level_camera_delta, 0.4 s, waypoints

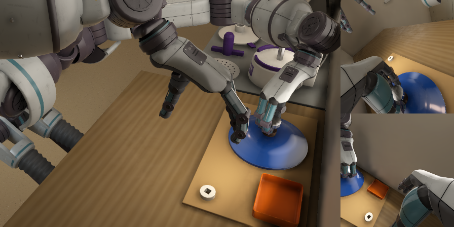R 55 408 475, 0 100 0, 93 0 -38, 119, tips 21 -14 152, 30 130 154, 6 130 155. L 269 589 685, 1 100 0, 72 0 70, 39, tips 21 -27 153, 31 -86 154, 5 -87 154. Base. Camera 676, 0 64 77, 100 1 0

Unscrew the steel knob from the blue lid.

R500500500t500500500 L500500498500449500485t502473493i499518495m500510497
